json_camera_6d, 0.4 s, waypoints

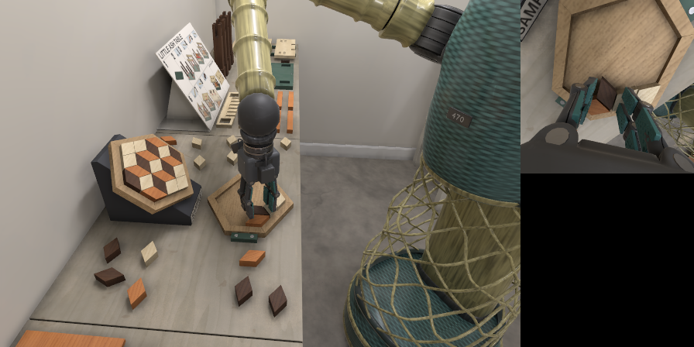R -4 71 825, 0 82 58, 91 -24 34, 45. Base. Camera 584, 0 -81 -58
{"arm": {"position": [-0.004, 0.071, 0.825], "rotation": [-0.417, -0.523, 0.743, 0.909, -0.241, 0.341], "gripper": 0.045}, "base": [0.000, 0.000, 0.000]}

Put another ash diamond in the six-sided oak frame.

{"arm": {"position": [-0.007, 0.068, 0.819], "rotation": [-0.418, -0.523, 0.743, 0.909, -0.241, 0.341], "gripper": 0.045}, "base": [0.000, 0.000, 0.000]}
